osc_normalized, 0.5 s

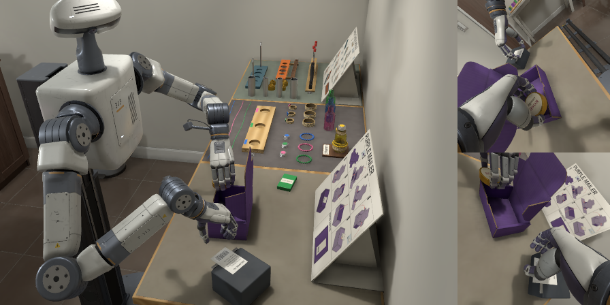R 428 -185 929, 0 0 -100, 73 68 0, 40, tips 15 19 125, 21 74 125, 4 74 126, -13 75 122, -27 77 109. L 385 70 930, 6 2 -100, -21 98 0, 52, tips 15 -14 124, 21 -81 126, 4 -82 126, -13 -76 122, -27 -78 109. Base. Camera 675 -1061 1765, -19 83 -53, 98 20 -3

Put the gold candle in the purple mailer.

[0.000, 0.000, 0.000, 0.000, 0.000, 0.000, 0.16, 0.000, 0.000, 0.000, 0.000, 0.000, 0.000, 0.000, 0.000, 0.000, 0.000, 0.000, 0.000, 0.000, 0.000, 0.000, 0.193, -0.290, -0.255, 0.006, -0.010, -0.040, 0.21, 0.000, 0.000, 0.000, 0.000, 0.000, 0.000, 0.000, 0.000, 0.000, 0.000, 0.000, 0.000, 0.000, 0.000, 0.000, 0.000, 0.000, 0.000]
